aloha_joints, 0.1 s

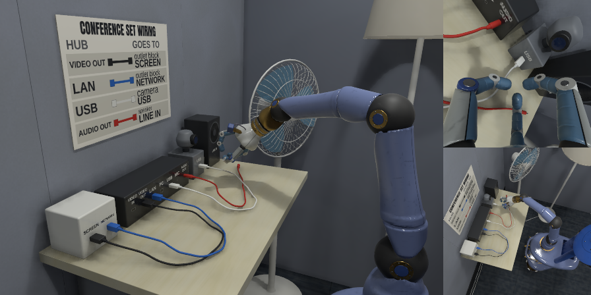R joints 0 6 -30 98 40 40 12, 594 -173 86, 74 2 -67, 31 -90 32, 22, tips 0 -19 133, 16 9 133, -16 9 132. Torso joints 218. Base. Camera 156 792 441, 40 -87 -30, -91 -42 0
[-0.003, 0.103, -0.519, 1.705, 0.706, 0.700, 0.210, 0.15, 0.000, -0.019, 0.133, 0.016, 0.009, 0.133, -0.016, 0.009, 0.132, 0.218, 0.000, 0.000, 0.000]

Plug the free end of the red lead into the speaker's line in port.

[-0.063, 0.033, -0.529, 1.776, 0.504, 0.574, 0.470, 0.15, 0.000, -0.019, 0.133, 0.016, 0.009, 0.133, -0.016, 0.009, 0.132, 0.218, 0.000, 0.000, 0.000]
